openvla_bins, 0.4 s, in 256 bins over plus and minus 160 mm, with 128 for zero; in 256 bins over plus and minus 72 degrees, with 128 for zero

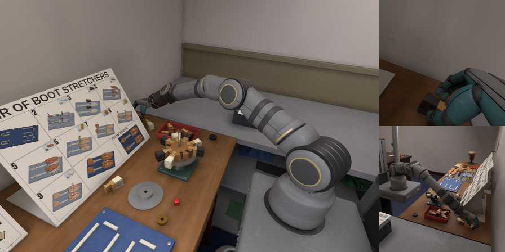R -242 -43 912, -45 80 40, -68 -60 43, 27, tips 12 20 104, 20 59 105, 6 59 105. Base. Camera 486, 6 -85 -53

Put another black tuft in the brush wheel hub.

128 129 129 128 128 128 47 128 131 128 128 124 128 128 123 128 128 128 128
